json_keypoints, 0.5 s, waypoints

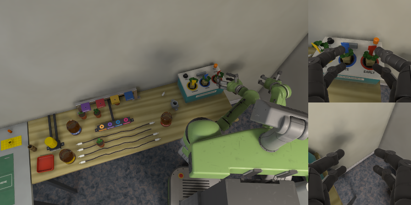R 603 -333 282, 75 -18 -64, -25 -97 -2, 54, tips 19 -35 147, 18 35 147, -18 35 147, -18 -35 147. L 610 -53 271, 80 38 -47, 43 -90 0, 53, tips 18 35 147, 18 -34 146, -18 -35 146, -18 35 146. Base. Camera -210 384 1446, 47 0 -88, 3 -100 2
{"right": {"points": [513.0, -311.3, 359.0, 612.0, -297.1, 283.0, 593.3, -368.9, 281.5], "thumb": [18.5, -35.1, 146.9], "index": [18.4, 35.2, 147.0], "middle": [-18.4, 34.8, 147.0], "ring": [-18.4, -35.3, 146.7]}, "left": {"points": [514.1, -99.2, 327.9, 625.4, -86.4, 271.3, 593.7, -20.3, 271.4], "thumb": [18.4, 35.0, 146.5], "index": [18.4, -34.3, 146.4], "middle": [-18.4, -35.0, 146.1], "ring": [-18.4, 34.6, 146.4]}, "base": [0.0, 0.0, 0.000]}

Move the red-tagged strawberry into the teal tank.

{"done": true}
